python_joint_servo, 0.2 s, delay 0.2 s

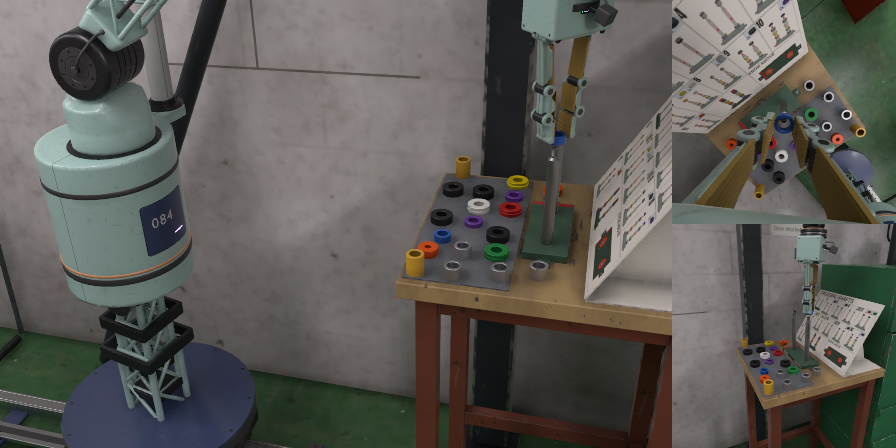R joints -11 42 77 0 62 44, 910 178 1108, -1 0 -100, -54 -84 0, 31. Torso joints 144. Base. Camera 1267 -1086 1653, -47 73 -49, 86 51 -5
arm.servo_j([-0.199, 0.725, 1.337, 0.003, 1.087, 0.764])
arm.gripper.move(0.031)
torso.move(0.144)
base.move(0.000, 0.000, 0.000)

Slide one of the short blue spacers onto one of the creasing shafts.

arm.servo_j([-0.200, 0.734, 1.359, 0.000, 1.052, 0.766])
arm.gripper.move(0.025)
